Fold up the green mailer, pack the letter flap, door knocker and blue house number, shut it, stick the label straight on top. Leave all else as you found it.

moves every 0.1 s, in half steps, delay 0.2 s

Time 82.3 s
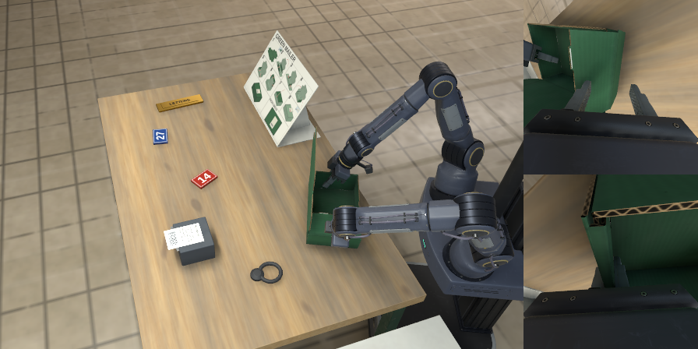C546 R566831564458591504490500400009e640717569 L565807493505582557492557419064e629726439

L508546544486500501500
L506542528448498506500
L495534516430492524500
L485530509429486540500
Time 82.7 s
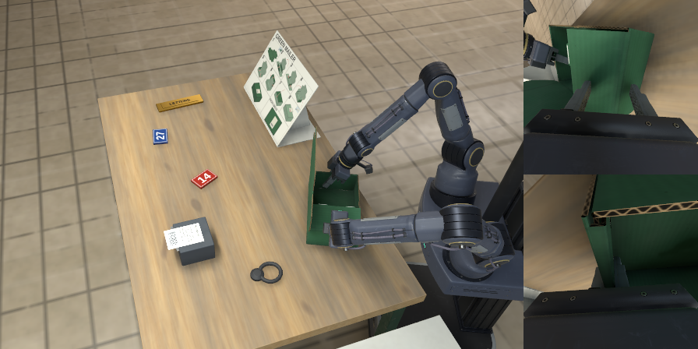C546 R566831564458591504491500400009e640717569 L566816503506579561493561421064e625727444

L476524500434486551500
L473518492442488555500
L475516486460494547500
L480520482479498536500
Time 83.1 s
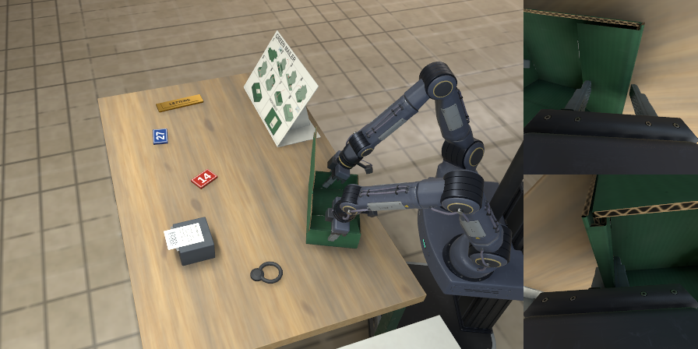C546 R566831564458591504490500400009e640717569 L563822504478596518490516402064e631718465

L488522475492498521500
L494518474497498508460
L499514482
L499508492
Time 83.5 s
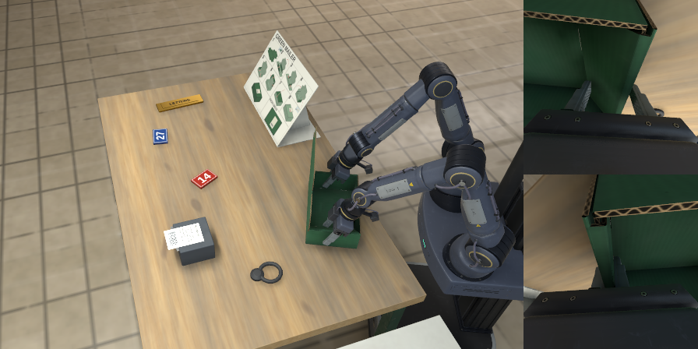C546 R565831564458591504490500400009e640718568 L560827501458591505491501400064e633717475

L502506496
L502506496
L502512494
L501518492498500500490
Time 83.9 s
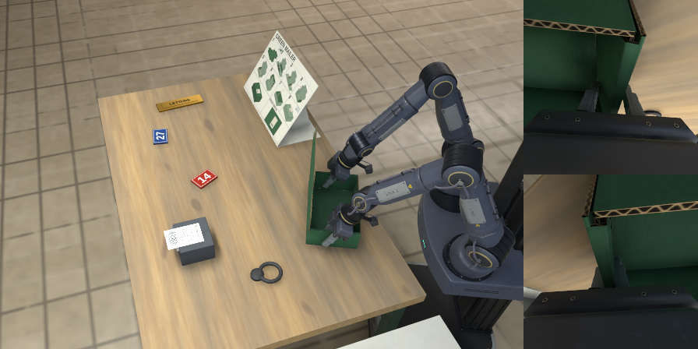C546 R565831563458591504490500400009e640718568 L560829500458590505490501400026e632717475

L501520492496498498490
L501522492496498498490
L501530492494498498490
L501538492494500498490
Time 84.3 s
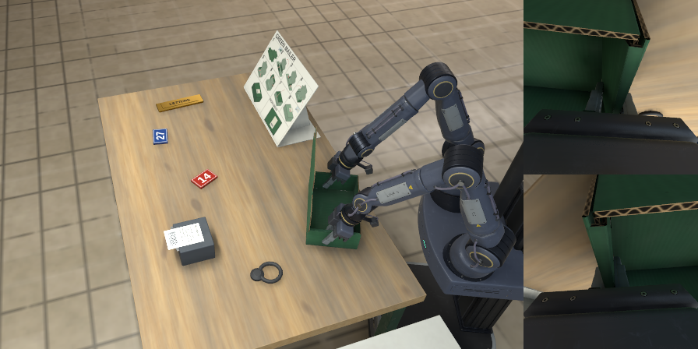C546 R566831563458591504490500400009e640718568 L560829500457590506490502400023e632717474

L502544494494500496490
L502546494494498496490
L502540498496500496492
L502532498496500498500
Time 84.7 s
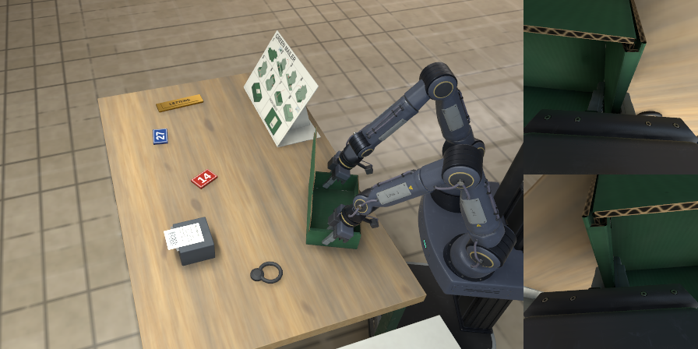C546 R566831564458591504490500400009e640718569 L559831499457590506490502400015e631719477

L502536498
L502538500
L502538500
L502538500498500498510
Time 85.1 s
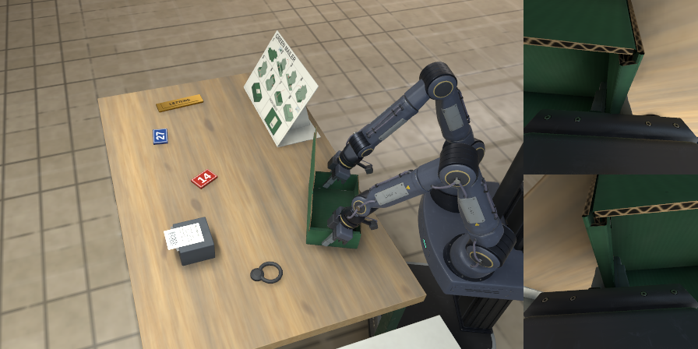C546 R566831564458591504490500400009e639718568 L559832499457590505491501400012e630719477

L502538500498500498504
hold
hold
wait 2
L498528498
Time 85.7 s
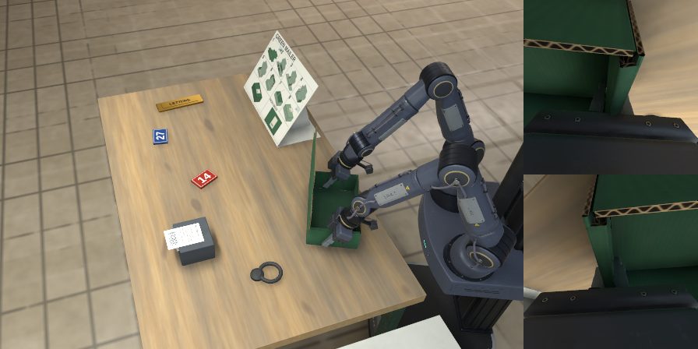C546 R566831564458591504490500400009e640718568 L560833499459591505490501400016e629719476

L496512498
L496492498
L496488500
hold
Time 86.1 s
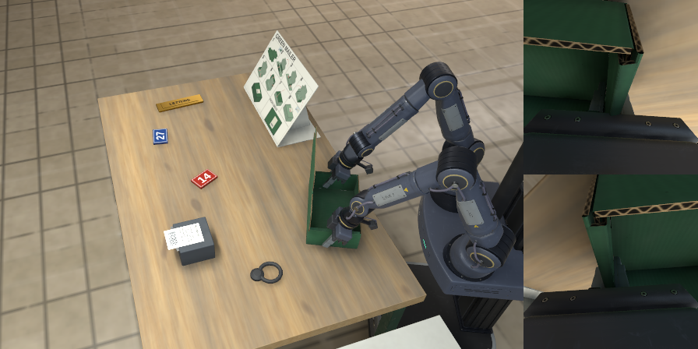C546 R566831564458591504490500400009e640718569 L560833499461592504490501400016e630719475

hold
hold
hold
hold
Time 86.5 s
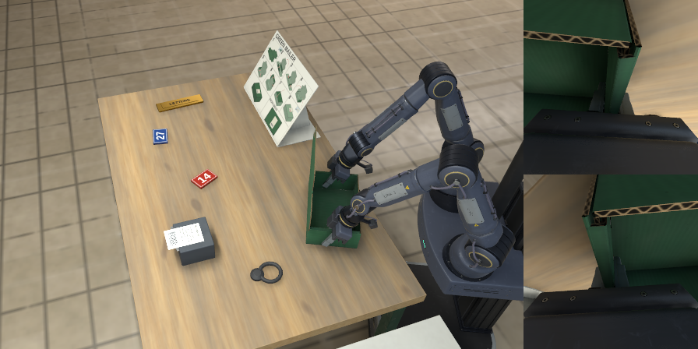C546 R566831564458591504490500400009e640717569 L560831499458591504490500400016e631718477

R504498498 L502498498
hold
hold
hold
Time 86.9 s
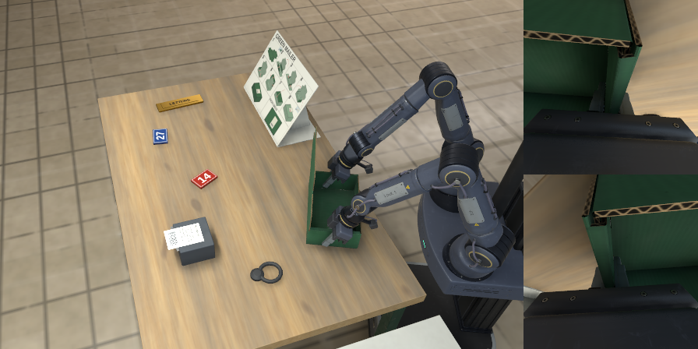C546 R566831564458591504490500400009e640717568 L560831499458591504490500400016e631718477

L500500500
L500500500500500500494
L500500500
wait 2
L502500500500500500497
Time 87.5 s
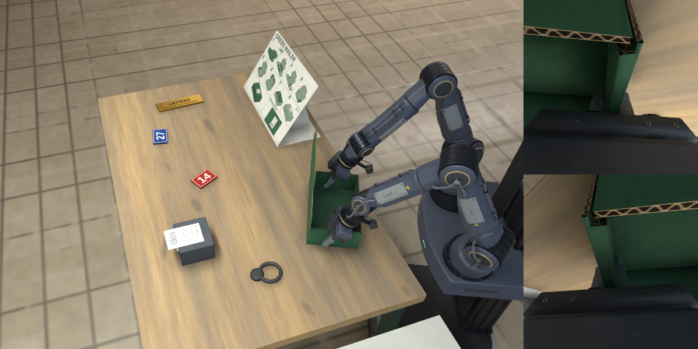C546 R566831564458591504490500400009e640717568 L559831499458591504490500400012e631718477

hold
L502500500500500500497
hold
L502502500
L502510500
L502518500
L502526500
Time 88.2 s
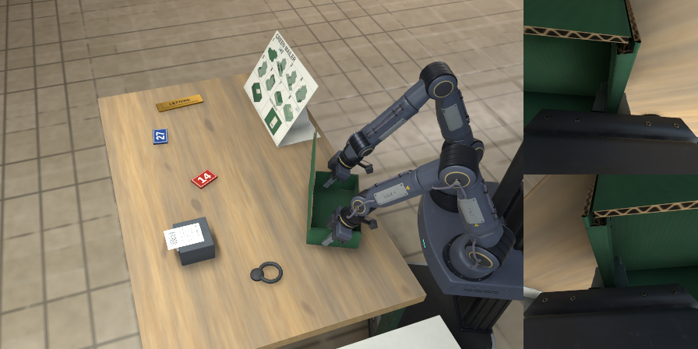C546 R566831564458591504490500400009e640717568 L559831499458591504490500400009e631718476

L502532500
L502534500498500500504
L502536500500500500507
hold
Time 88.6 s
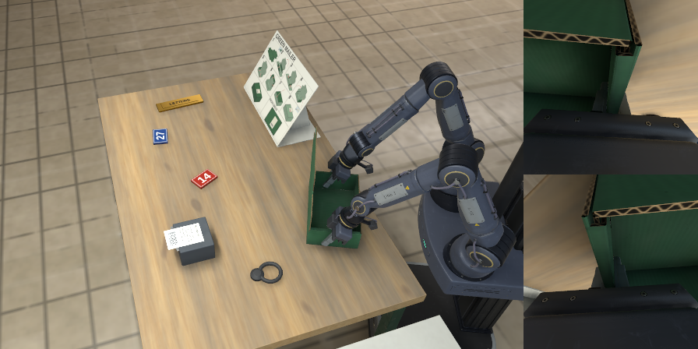C546 R566831564458591504490500400009e640717568 L559832499458591504490500400010e630719477

R500498498
hold
L500530500500500506510
L500530500500500506506
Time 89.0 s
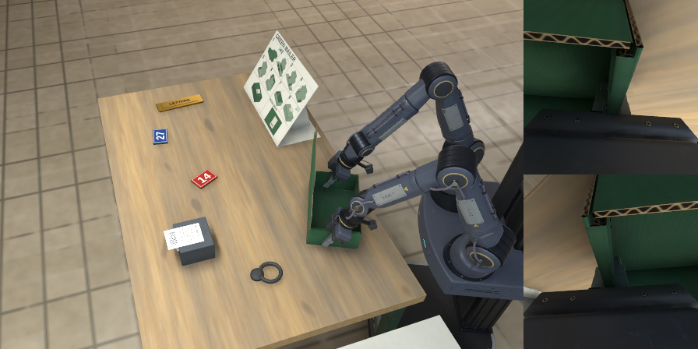C546 R566831564458591504490500400009e640718568 L560833499460591504490500400010e629719476

hold
L498528498
hold
hold
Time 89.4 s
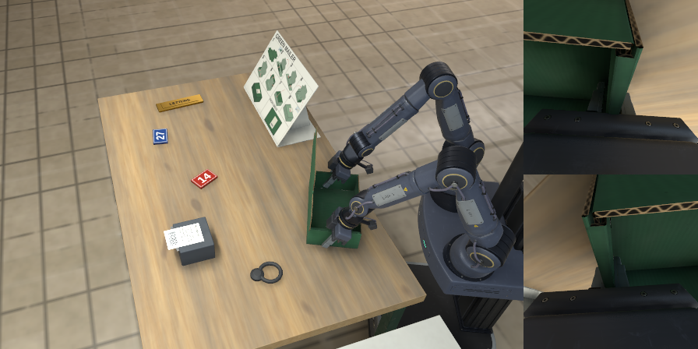C546 R566831564458591504490500400009e640718568 L560833499461592505490501401016e629720475

L498524498
L498506498
L498488498
L498486498
hold
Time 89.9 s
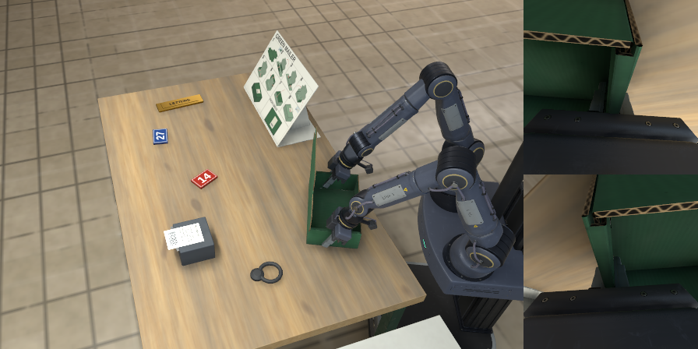C546 R565831564458591504491500400009e640718569 L560832499460592504490500400016e630719475

hold
hold
L502498500500500500484
hold
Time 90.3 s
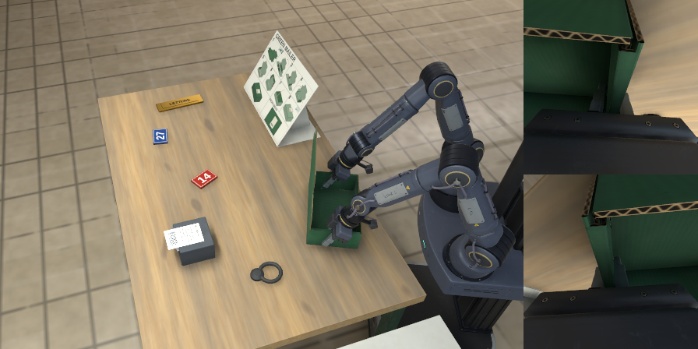C546 R566831564458591504491500400009e640717568 L559831499458591504490500400016e631718477

hold
hold
hold
hold
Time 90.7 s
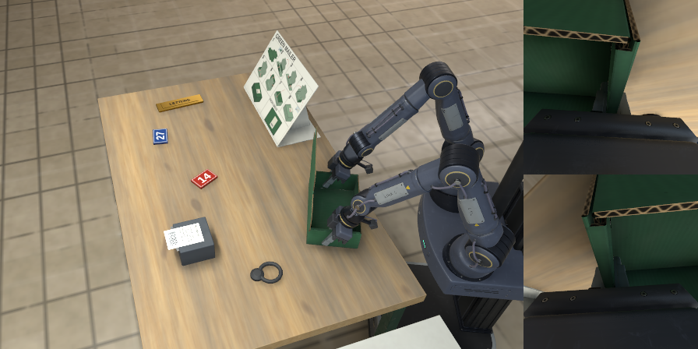C546 R566831564458591504491500400009e640717569 L559831499458591504490500400009e631718476

R502496498 L502496500e497500492
R502478500 L502478500e507494483
R504456498 L504456500e520486474
R520436494 L518436497e539476465
R533428487 L533428489e555472455
